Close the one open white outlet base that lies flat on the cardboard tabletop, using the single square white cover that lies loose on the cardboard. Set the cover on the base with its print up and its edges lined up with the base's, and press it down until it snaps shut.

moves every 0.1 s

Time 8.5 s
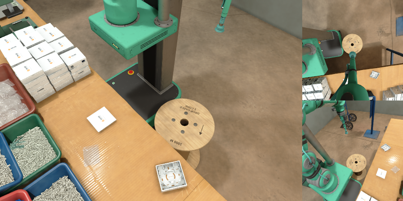C553 R563616413500600500566500425040e491514472

R499499500
R493501498
R483506494
R472511489
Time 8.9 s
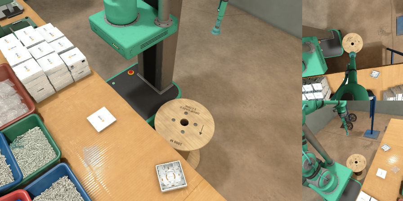C553 R559617411500600500566500425040e489513472

R462515485
R457517483
R456518482
R456518482
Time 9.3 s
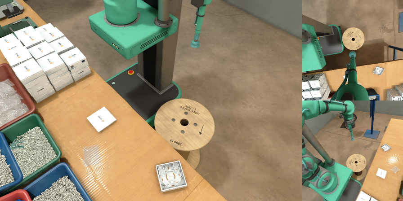C553 R539626403500600501566500425040e483513472

R456518482
R456518482
R456518482
R456518482
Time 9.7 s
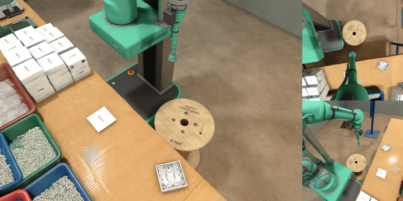C553 R520635395501600501566500425040e480513470

R456518483
R456518483
R457518482
R457519482
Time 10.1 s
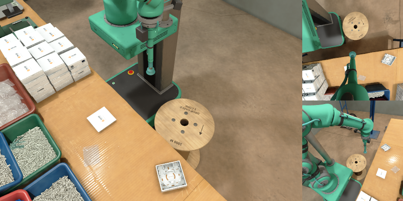C553 R500644387501600501566500425040e477515465

R456518482
R456518482
R456518482
R457518482
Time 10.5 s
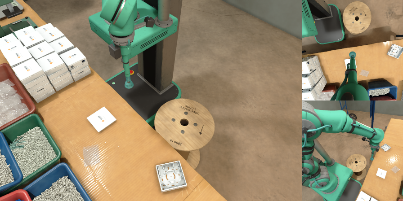C553 R481652379501600501566500425040e473518457

R457518483
R457519483
R458521483
R461526484
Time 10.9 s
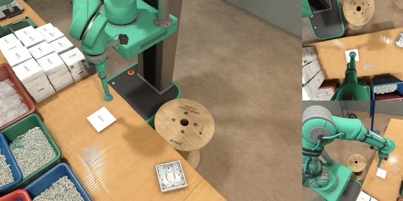C553 R462662371501600501566500425040e467523446

R464531486
R473532490
R485530494
R494524498
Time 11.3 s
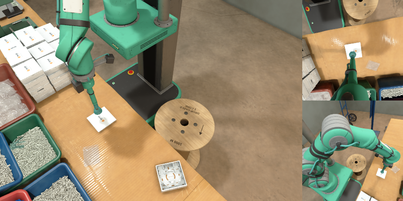C553 R452676367501600501566501425040e461530435

R498516500
R499509500
R500504501
R500501501
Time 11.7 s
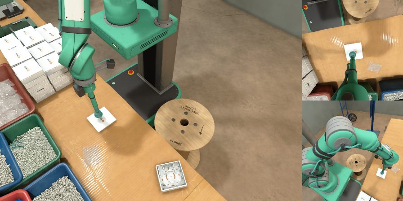C553 R452680367500600500566500425040e461533432

hold
hold
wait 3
R500498501
R500497501
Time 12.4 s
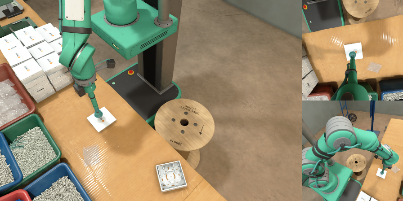C553 R452680367500600500566500425040e461533432

hold
hold
R500501501
R502508500
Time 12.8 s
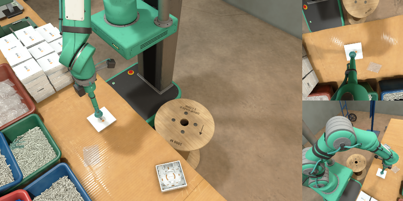C553 R452680367500600500566500425040e461533432

R504514499500500500460
R503514499
R501511500
R500508501
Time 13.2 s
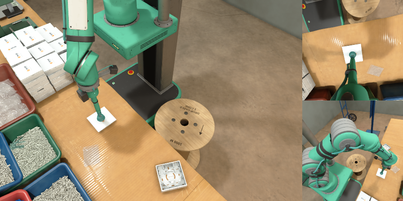C553 R453686367500600501566501425000e461536429

R500505501
hold
hold
R499493501
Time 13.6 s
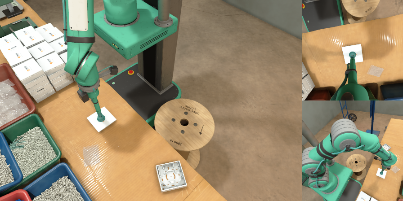C553 R453687367500600500566500425000e461537428

R500484500
R503474497500503500500
R508470493500506500500
R520475482500507500500
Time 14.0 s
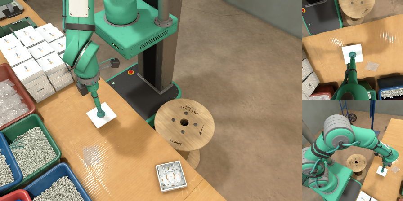C553 R456676364500600499561500421000e463532433

R531484473501508499500
R536493469501508499500
R537497468500507499500
R538500468499507500500
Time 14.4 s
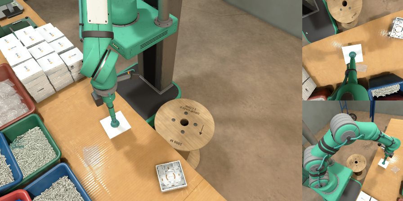C553 R472673350500600501551501414000e469536426

R538500467499507500500
R538500467499507499500
R537499467499507499500
R538499468499507499500
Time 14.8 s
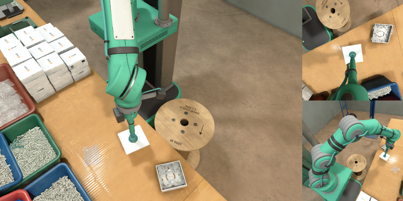C553 R487673337499600501543501410000e478544417

R538500468499507499500
R537500468499507499500
R537500468499507499500
R536500469499507500500
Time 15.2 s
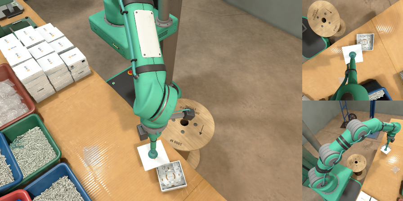C553 R506673321500600501531501405000e486557408

R535500470499507500500
R530502475499507499500
R523506480499507499500
R513508487499505499500
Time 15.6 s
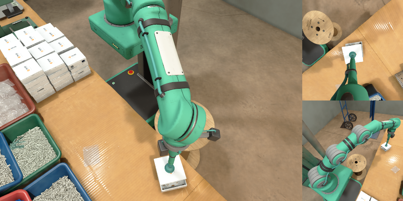C553 R518675311500600501521501402000e493572400

R506509494
R502505498
R501503499
hold
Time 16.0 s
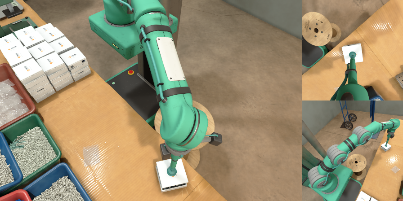C553 R519677310500600500520500402000e494576399

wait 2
R499500500
hold
R498501500
hold
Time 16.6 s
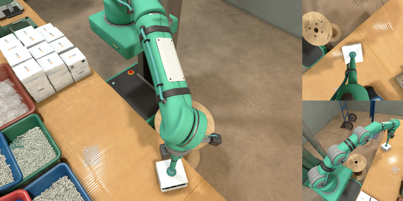C553 R519678310500600500520500402000e494576399

hold
R500499499
hold
hold
R499504500
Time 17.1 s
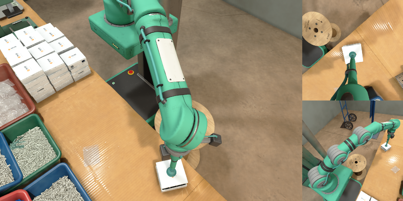C553 R519678310500600500520500402000e494576399

R499509499
R499510499
R500507499499500500500
R500507500
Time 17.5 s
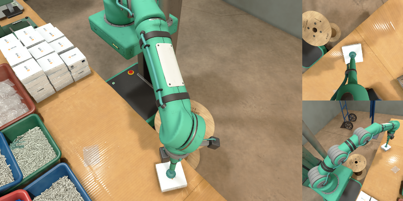C553 R519681309500600500520500402000e494578398

R499507500
R499508500
R499512500
R499516501
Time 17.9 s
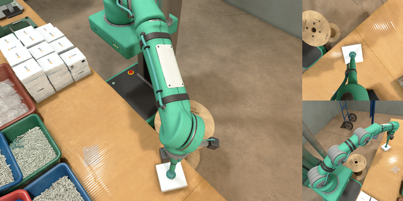C553 R519683309500600499520499402000e494579398

R499520501
R499520501
hold
hold
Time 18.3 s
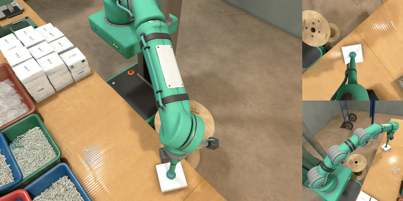C553 R519684309500600498520498402000e494579398

hold
R499515502501500500530
R499511502
R499507502
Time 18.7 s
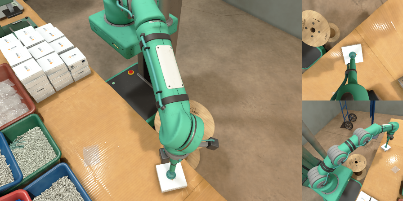C553 R519684309501600499520499402000e494579398

R499502502
R499489501
R499481501500500500500
R499471501
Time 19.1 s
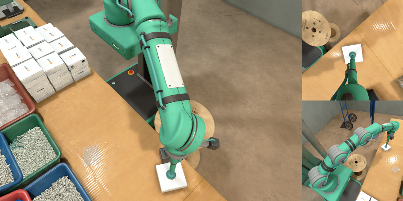C553 R519682309500600500520500402040e494577399

R499460501
R499453501
R500453501
R500461502
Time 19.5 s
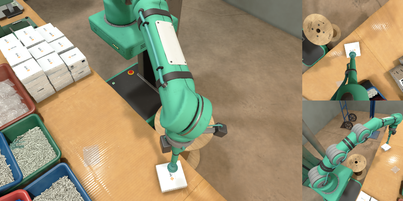C553 R519663309500600499520499402040e493569401

R500472501
R499486501
R499495501
hold
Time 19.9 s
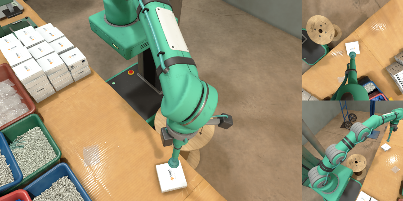C553 R519655309500600499520499402040e493567402

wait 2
R500499501
hold
R501498502
hold
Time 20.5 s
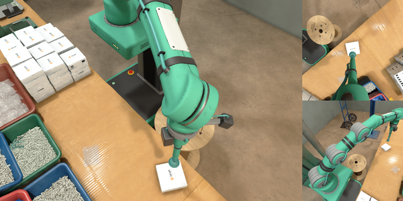C553 R519655309500600500520500402040e493567402

hold
hold
hold
hold
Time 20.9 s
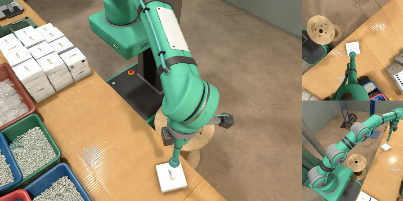C553 R519655309500600500520500402040e493567402

hold
hold
hold
hold
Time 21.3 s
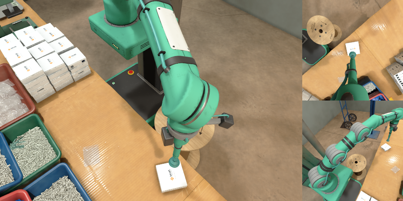C553 R519655309500600500520500402040e493567402

done
